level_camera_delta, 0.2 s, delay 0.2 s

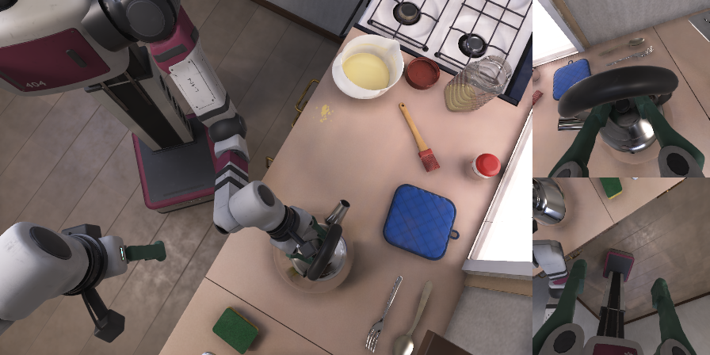R -220 527 -13, 0 100 0, -97 0 -26, 100. L 119 729 2, 67 63 -40, -52 0 -86, 35. Camera 1796, 0 98 22, 100 0 0

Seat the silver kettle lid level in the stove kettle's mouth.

R500500500 L459479525500500500516
